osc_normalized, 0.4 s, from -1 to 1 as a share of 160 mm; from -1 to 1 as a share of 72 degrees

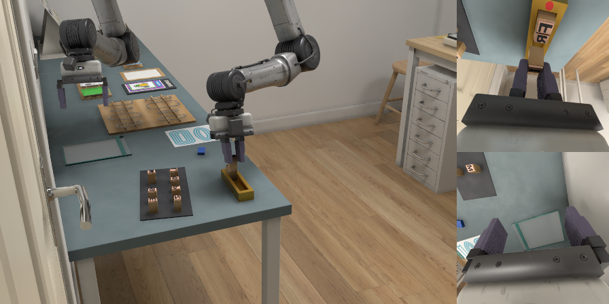R 313 -158 191, 30 8 -95, 33 -94 2, 94. L 372 234 84, 30 13 -94, -45 89 -2, 19. Base. Camera 1545 415 650, -89 -15 -42, -15 99 -2

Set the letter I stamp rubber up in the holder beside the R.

[0.000, 0.000, 0.000, 0.000, 0.000, 0.000, -1.00, 0.005, 0.025, -0.015, 0.013, 0.000, 0.001, 0.72, 0.000, 0.000, 0.000]
